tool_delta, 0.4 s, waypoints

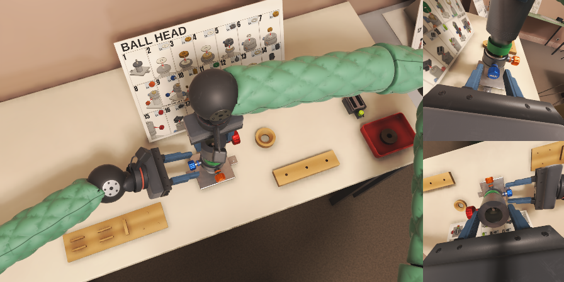R 4 751 304, 0 100 0, -94 0 -35, 62. L -52 869 285, 88 35 32, 35 0 -94, 45. Camera 950, 0 93 37, 100 0 0

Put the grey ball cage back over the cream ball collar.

R500500508500500500492 L500500500500500500500
